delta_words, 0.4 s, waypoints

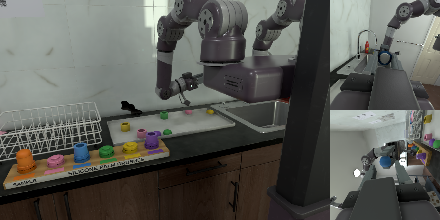R 245 197 1076, -93 -23 -28, -22 97 -6, 56. L 192 186 1055, 91 -22 34, 35 1 -94, 40. Base. Camera 451, -1 31 95, 100 2 0

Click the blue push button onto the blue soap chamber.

R left 34 up 8 near 13 ccw 3 L left 1 close 13 B500500500
